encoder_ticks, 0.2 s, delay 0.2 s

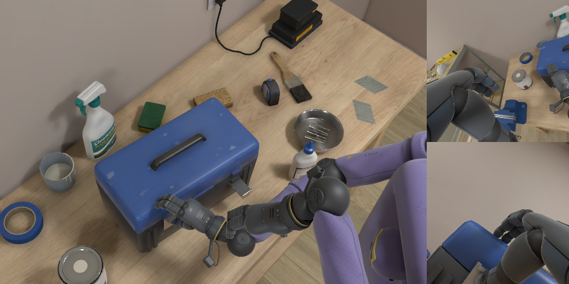R joints 49 9 -63 60 -52 -70 100, 682 -174 195, 77 -37 -52, 47 -23 85, 60, tips 17 3 106, 26 78 107, 7 78 107. L joints 117 12 -80 84 -102 96 -110, 492 16 515, 0 0 -100, -100 0 0, 83, tips 17 11 104, 26 -92 107, 7 -92 107. Torso joints 547. Camera 614 512 1531, -2 -56 -82, -100 -5 6
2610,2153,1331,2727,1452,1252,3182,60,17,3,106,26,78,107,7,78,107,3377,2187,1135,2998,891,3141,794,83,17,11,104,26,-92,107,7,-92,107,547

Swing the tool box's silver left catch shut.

2606,2149,1317,2714,1413,1239,3211,44,18,17,106,26,70,107,7,75,107,3377,2187,1135,3000,891,3141,795,83,17,11,104,26,-92,107,7,-92,107,547
